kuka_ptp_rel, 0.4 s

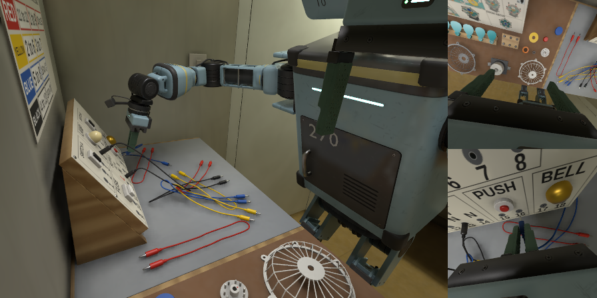R joints 99 71 -86 96 80 -71 25, 523 -457 101, 26 1 -96, 1 -100 -1, 10. L joints 148 47 -98 109 122 -101 63, 398 220 369, 0 0 -100, 0 -100 0, 110. Torso joints 463. Base. Camera 621 319 441, -47 -79 -41, -87 48 7

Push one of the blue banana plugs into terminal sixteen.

R: PTP_REL {A1 -0.12, A2 -0.62, A3 0.00, A4 -0.63, A5 -0.58, A6 0.27, A7 0.06}
R: GRIP(0.4)
L: PTP_REL {A1 -0.03, A2 0.00, A3 -0.01, A4 -0.05, A5 -0.03, A6 0.00, A7 -0.05}
